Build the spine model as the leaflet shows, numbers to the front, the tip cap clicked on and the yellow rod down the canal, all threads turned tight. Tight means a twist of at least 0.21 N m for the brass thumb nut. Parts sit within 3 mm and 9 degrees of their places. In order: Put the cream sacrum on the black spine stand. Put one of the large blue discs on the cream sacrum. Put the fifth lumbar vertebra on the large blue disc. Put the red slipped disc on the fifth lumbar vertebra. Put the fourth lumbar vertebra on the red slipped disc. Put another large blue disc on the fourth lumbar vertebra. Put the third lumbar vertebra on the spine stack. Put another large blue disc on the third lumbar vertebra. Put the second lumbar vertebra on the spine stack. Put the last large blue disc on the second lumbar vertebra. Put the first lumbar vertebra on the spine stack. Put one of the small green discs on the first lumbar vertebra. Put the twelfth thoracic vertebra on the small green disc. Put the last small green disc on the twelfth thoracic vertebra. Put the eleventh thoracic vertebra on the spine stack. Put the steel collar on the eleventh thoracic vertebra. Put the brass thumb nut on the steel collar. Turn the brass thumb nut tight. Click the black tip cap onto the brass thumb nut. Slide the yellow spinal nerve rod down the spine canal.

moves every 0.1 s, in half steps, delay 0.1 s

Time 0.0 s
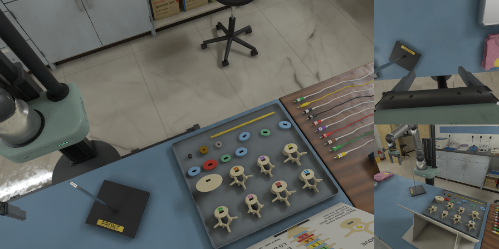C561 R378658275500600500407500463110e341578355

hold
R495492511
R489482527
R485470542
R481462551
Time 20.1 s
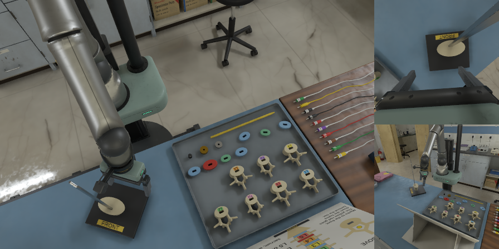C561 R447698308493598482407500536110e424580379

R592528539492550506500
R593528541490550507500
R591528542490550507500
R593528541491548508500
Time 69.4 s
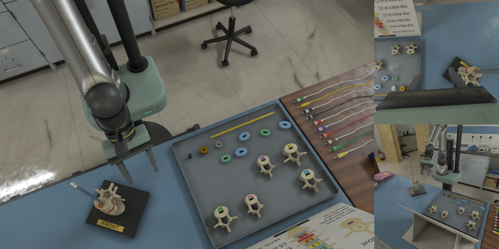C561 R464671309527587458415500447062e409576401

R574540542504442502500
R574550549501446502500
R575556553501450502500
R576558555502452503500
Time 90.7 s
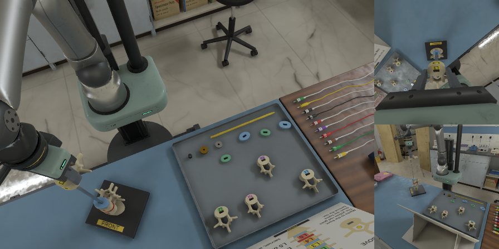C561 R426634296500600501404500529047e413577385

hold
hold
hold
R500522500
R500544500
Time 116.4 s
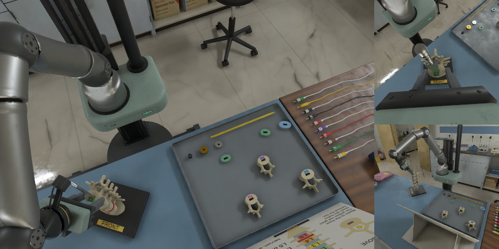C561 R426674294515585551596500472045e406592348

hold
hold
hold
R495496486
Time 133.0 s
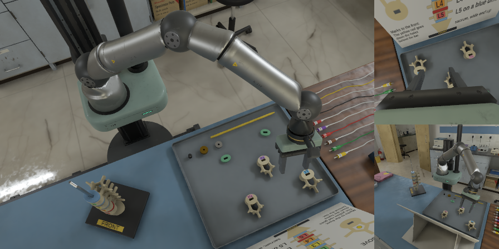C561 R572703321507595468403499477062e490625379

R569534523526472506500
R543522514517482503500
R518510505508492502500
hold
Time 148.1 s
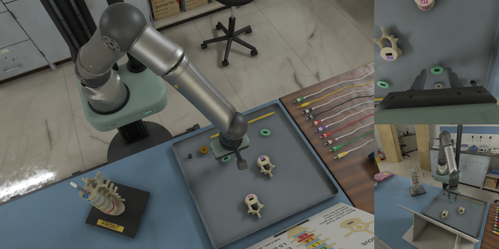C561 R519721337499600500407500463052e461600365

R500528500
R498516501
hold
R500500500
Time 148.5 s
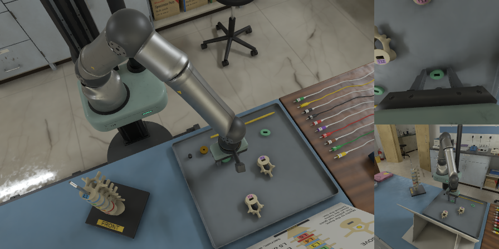C561 R519725337500600500407500464052e462601364

hold
R502500499500500500460
R500500500500500500460
R500500500500500500462
hold
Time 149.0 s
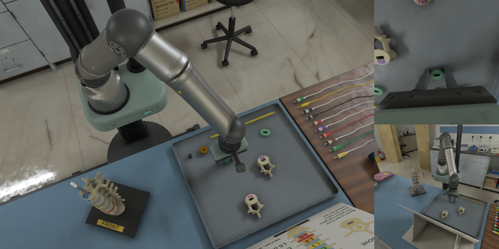C561 R519725337500600500407500464036e463601364

R500494500
R500470500
R496444498
R486424493
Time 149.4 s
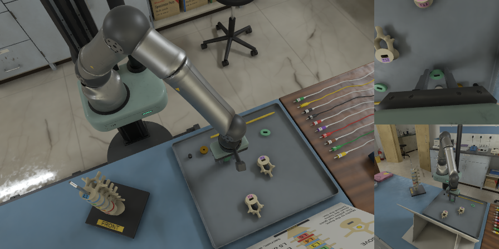C561 R519719337500600500407500464036e459598366

R474418486
R462426483503508501500
R454436478503516501500
R442438472500518500500
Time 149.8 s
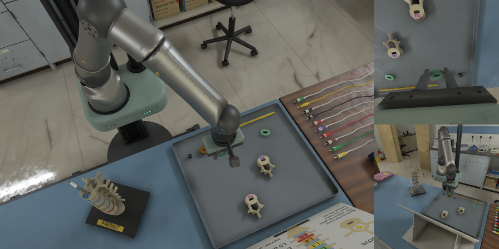C561 R511702333500600501405501470036e448590370

R432434467498518501500
R429432466501516502500
R430432468501516502500
R429430466500518500500
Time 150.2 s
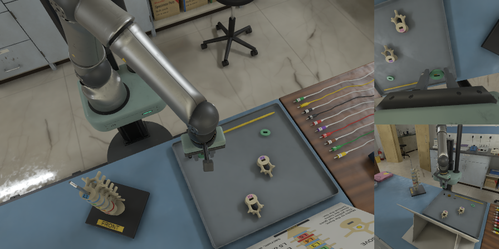C561 R495687326500600500402500482036e435583376

R429430466500518500500
R429432466501516502500
R430432465501516502500
R430432465500516500500
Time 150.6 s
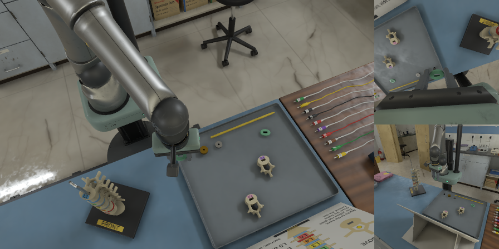C561 R479671318500600500400501496036e425579382

R429432466500516500500
R429432466501518502500
R430430465499518503500
R429432463498516501500
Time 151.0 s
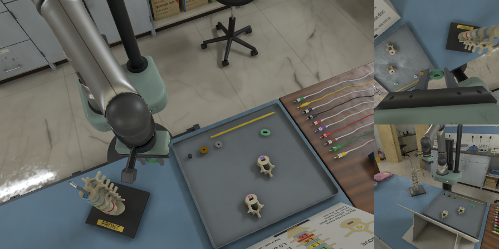C561 R463656311500600500400500509036e418577387

R429432466500516500500
R429432466501518502500
R430432465501516502500
R432438467500516500500
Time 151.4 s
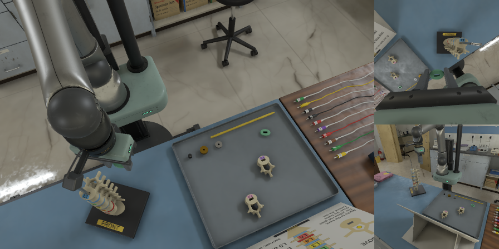C561 R448640303500600500402500522036e415577387

R432448467500516500500
R425470464500510500500
R420494460
R435518469
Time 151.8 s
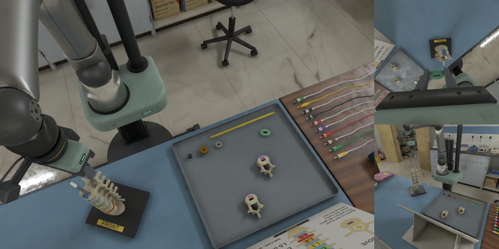C561 R430633295501600501404501529036e414577384

R464532483
R486524493
R496510498
R500502500
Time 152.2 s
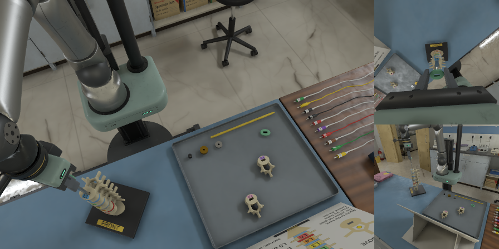C561 R425638293500600500404500529036e414578382

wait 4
R503500501
hold
hold
hold
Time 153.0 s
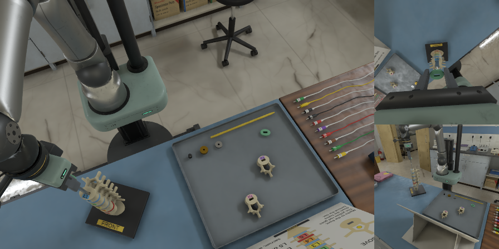C561 R426638293500600500404500529036e414578382

R497502499
R497504499
R499506498
R500508500
hold
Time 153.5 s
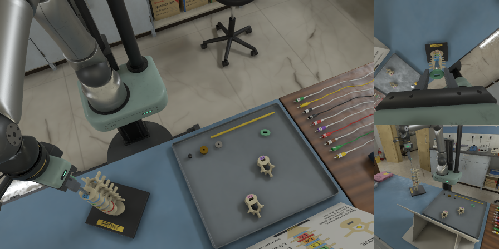C561 R426639293500600500404500529036e414578382

hold
hold
R500528500
R500554500
R500558500
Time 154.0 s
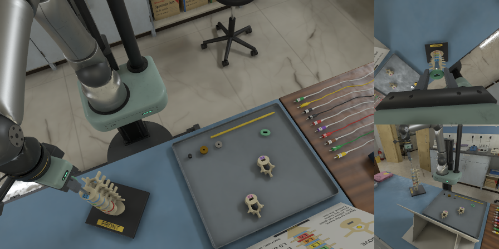C561 R425644293500600500404500529036e414578382

R500548500497500502500
R500528500483500504500
R500508500470500509500
R500496500463500510500
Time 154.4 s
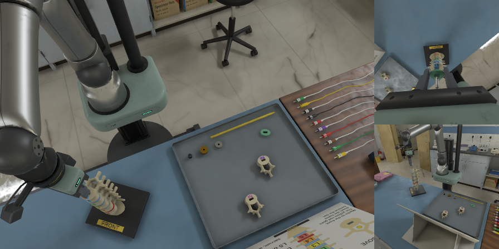C561 R425652293498600492404500529036e413577387

R501496497466500511500
R500496500466500511500
R500496500463500510500
R499496498463500510500
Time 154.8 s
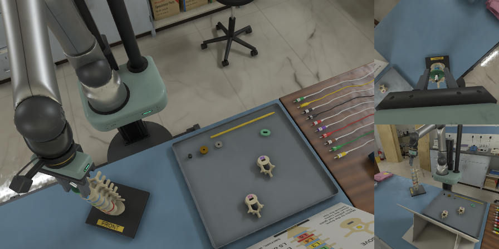C561 R426652293489593465404500529036e409576400

R497498499466500511500
R497498499466500511500
R497498499468500510500
R500498500482500505500
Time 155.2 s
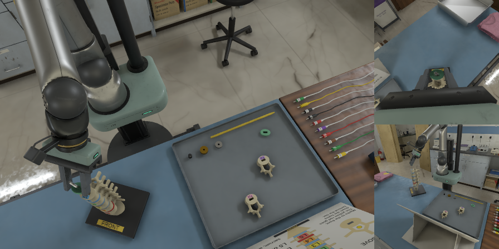C561 R426651293482579442404500529036e406576408

R500500500497500499500
hold
hold
R500526500
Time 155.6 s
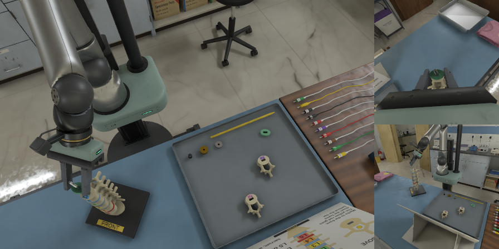C561 R426651293482577438404501529036e406576409

R500548500
R499550498
R500538500
R500520500
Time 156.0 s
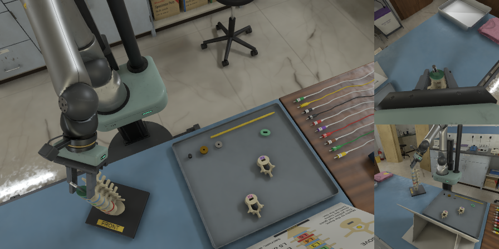C561 R426660293482577438404501529036e408576405

hold
R498500501
hold
hold
hold
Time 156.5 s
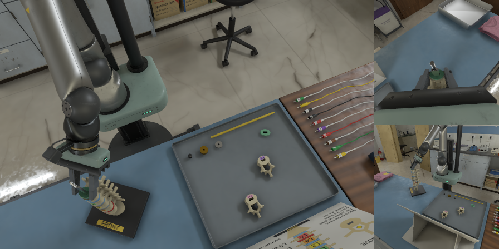C561 R425661293482577438404501529036e408576405

R500500500500500500523
hold
hold
hold
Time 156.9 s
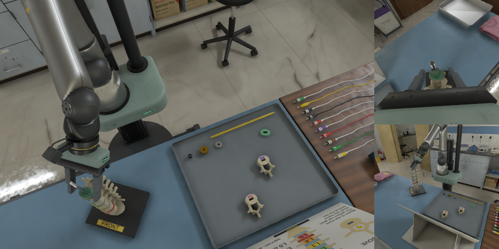C561 R425661293482577438404501529059e408576405

R504488509
R509466528
R517450544500498500500
R528446551501494502500
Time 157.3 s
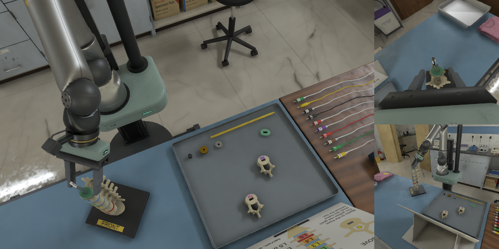C561 R428655299482577438404501528059e405576412

R551472536504476499500
R577514511511450498500
R592542496514434500500
R590546502513432501500
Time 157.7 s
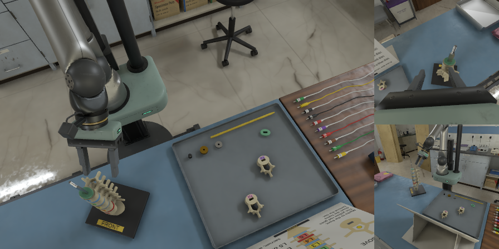C561 R443655303502581441400500496059e402577412

R583542512511432502500
R574536517512428504500
R572534521513424505500
R581538527512420507500
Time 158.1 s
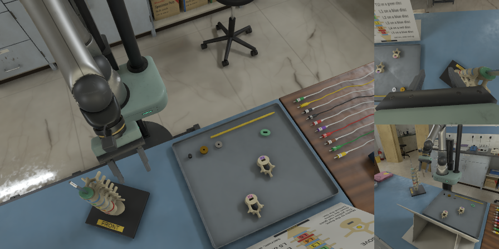C561 R460664306528586458417499444059e403576403

R595542533511418509500
R597544536509414513500
R597546536506412513500
R596548534505412514500
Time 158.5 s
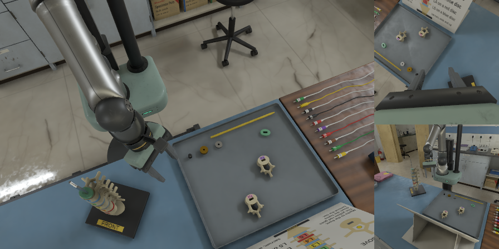C561 R478672313538591483460499409059e414576394

R594548535503412515500
R591548535500412514500
R589546532497412514500
R590546529493412514500
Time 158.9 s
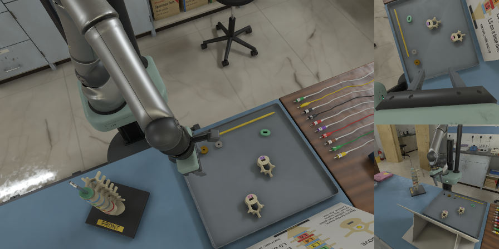C561 R502684321527596510535500406059e440584379

R590546529492414513500
R588546527491414511500e584550477
R589546524487414509500
R592546525485414506500
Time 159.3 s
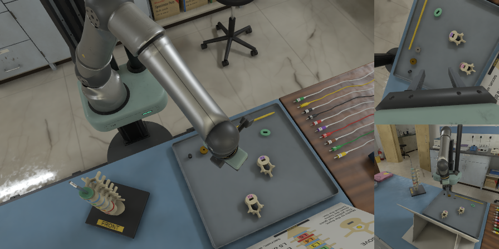C561 R520693326511598515581500442059e454592374

R591546523485414503500
R592546522484414501500
R591544520483418500500
R576536516486432497500e549546505
